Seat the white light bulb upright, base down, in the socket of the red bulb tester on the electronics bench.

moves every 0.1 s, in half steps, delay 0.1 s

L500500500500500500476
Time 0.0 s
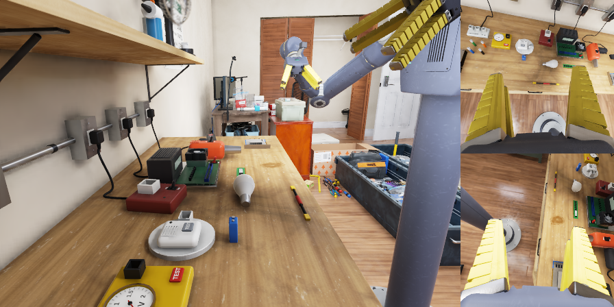C516 R571512522502565424400498497110e619529611 L561492374424564512494475597110e654498310

L497504503504496499500
L493508504510490499500
L484520510523478497500
L475532517535466496500
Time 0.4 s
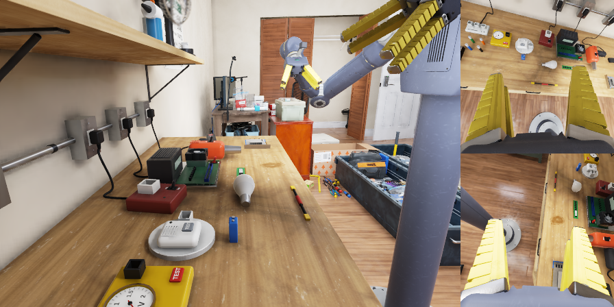C516 R571512522502565424400498497110e619529611 L560493375424564511489470595110e653498311

L466540523544458496500e458554531
L462544524549454496500e455560537
L462544524551452494500e456560541
L463544525552452493500e458556542
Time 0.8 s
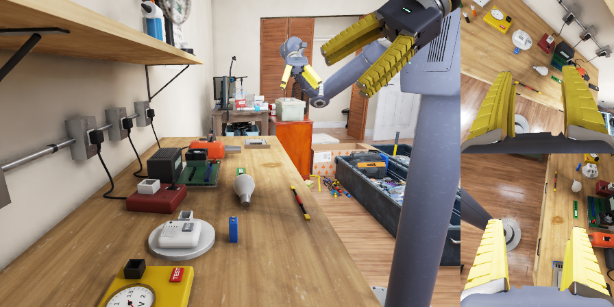C516 R571512522502565424400498497110e619529611 L553501379423563509461443572087e645508316

L463544528554450494500e458558545
L463546528552450493500e459558550
L462546530552450493500e460558554
L462546530552450493500e462558558
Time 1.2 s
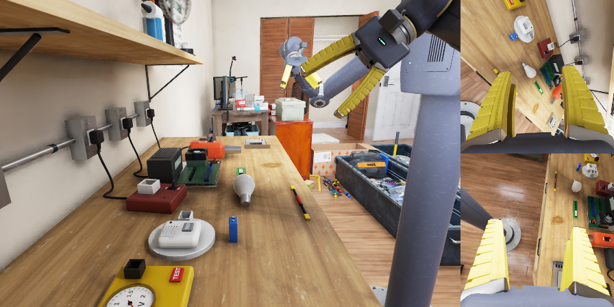C516 R571512522502565424400498497110e619529611 L545511385424565506439426528087e636520326

L463546531549450493500e462556561
L465544530549448493500e463554565
L466542531549446493500e463552568
L468542530547446493500e465548572
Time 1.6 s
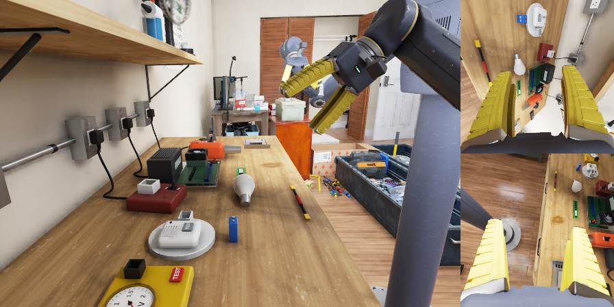C516 R571512522502565424400498497110e619529611 L537520392426567502434428476087e628532339

L468540530547444493500e465546575
L470538530545442494500e466544579
L473536530545442494500e470542583
L475534528542442494500e472542588
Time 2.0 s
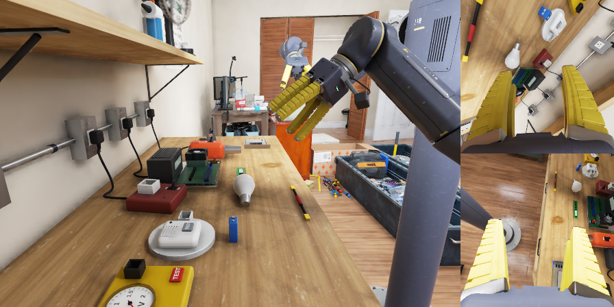C516 R571512522502565424400498497110e619529611 L530530399430572495454451426087e620544358

L477534525542440494500
L479532524542438494500
L479530524542436494500
L482526524541436496500
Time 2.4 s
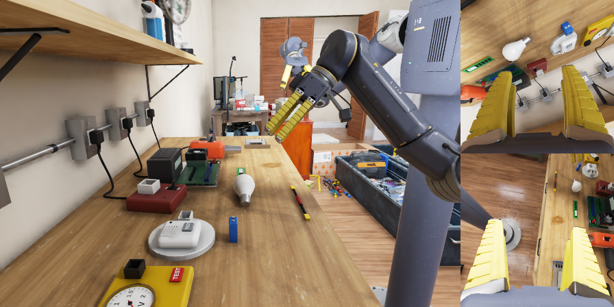C516 R571512522502565424400498497110e619529611 L526536403436576490486476404087e616550373

L484524524541434496500
L484524521541432496500
L484524521541432496500
L487522518540432497500
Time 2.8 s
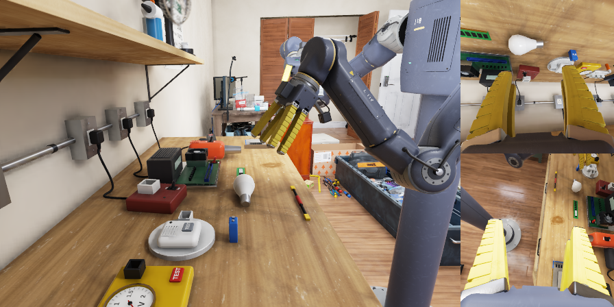C516 R571512522502565424400498497110e619529611 L522541408445582486532505406087e612555397

L487520518541432496500
L487518518541430496500
L490518518541432496500e483480593
L490520518540432494500e485476581
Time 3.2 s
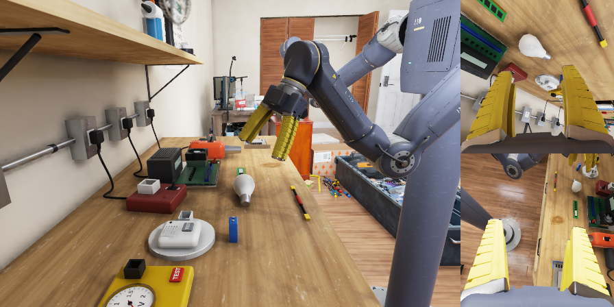C516 R571512522502565424400498497110e619529611 L520546412455589487573528438087e608554421

L487522518541434493500e483474568
L487524521541436493500e483478542
L490524518535444493500e490488513
L489524514528456494500e493494499
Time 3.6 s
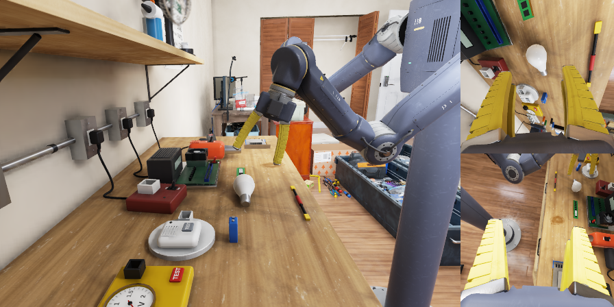C516 R571512522502565424400498497110e619529611 L518551416465593496593535487087e605549435

L490524510520472497500e500502489
L493522507510486499500e506510477
L496516501
hold
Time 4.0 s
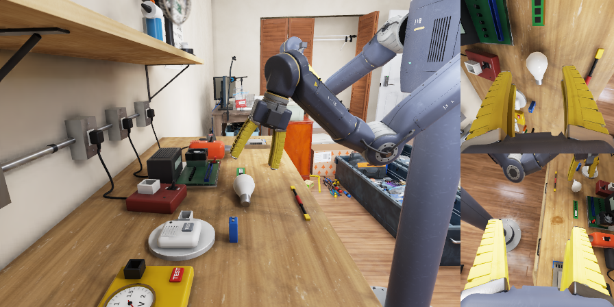C516 R571512522502565424400498497110e619529611 L516555418467595500594532508087e604549433

L499502501
hold
hold
L497506500
